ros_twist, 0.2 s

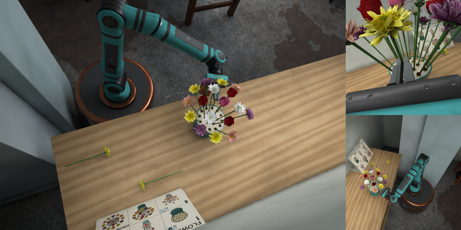R 585 337 1014, 83 -55 0, -55 -83 6, 4. Base. Camera 832 -184 1968, -26 28 -92, 51 85 11

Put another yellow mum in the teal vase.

twist: {linear: {x: 0.001, y: -0.002, z: -0.004}, angular: {x: 0.00, y: 0.00, z: 0.00}}
gripper: {position: 0.028}
cmd_vel: {linear: {x: 0.000, y: 0.000}, angular: {z: 0.00}}
